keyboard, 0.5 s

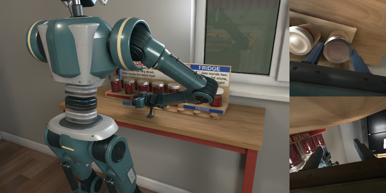R -101 472 1186, -79 18 58, -59 0 -81, 82. L -211 414 1440, 2 100 2, -89 1 46, 70. Base. Camera 531, -2 36 93, 100 5 0

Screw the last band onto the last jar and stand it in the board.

L> d2 f8 w4 k1 j1 z11
